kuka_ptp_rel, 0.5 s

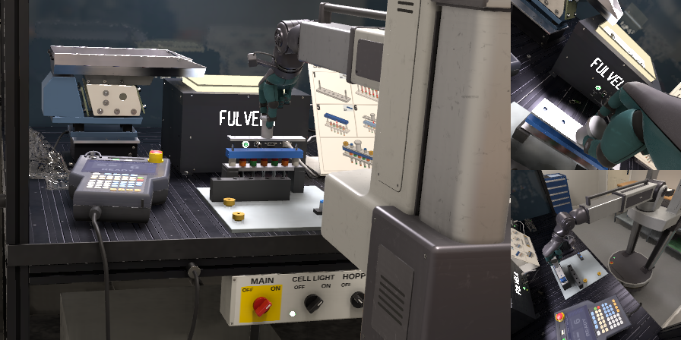R joints -5 90 207 -5 -52 8, 849 68 172, 1 -1 -100, 100 -3 1, 4, tips 15 35 122, 15 74 123, 7 32 70, -8 29 64, -17 31 56. Torso joints 673. Base. Camera -930 640 509, 93 -29 -23, -28 -96 6

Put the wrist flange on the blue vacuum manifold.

PTP_REL {A1 -0.01, A2 -0.19, A3 2.1, A4 0.09, A5 0.42, A6 -0.26}
GRIP(0.0)
